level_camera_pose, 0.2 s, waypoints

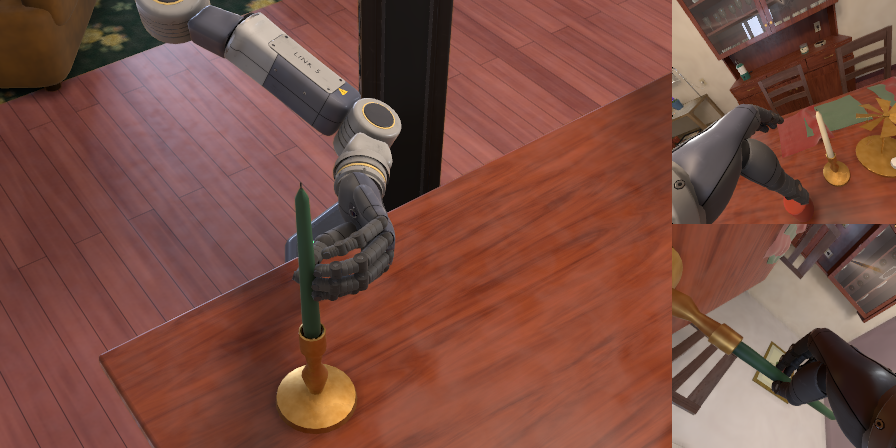R -39 755 692, -69 -2 -73, 73 6 -69, 11, tips 14 31 125, 20 58 126, 4 58 126, -12 55 122, -27 53 109. L 624 586 993, -3 92 -39, -67 27 70, 96, tips 15 12 123, 21 -106 124, 4 -106 125, -13 -107 122, -28 -104 102. Camera 963, -2 70 72, 100 2 0
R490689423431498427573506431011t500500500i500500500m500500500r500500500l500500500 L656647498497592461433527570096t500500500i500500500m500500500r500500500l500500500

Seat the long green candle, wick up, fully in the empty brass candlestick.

R491690423431497427572507431000t500521493i500485494m500495498r501498499
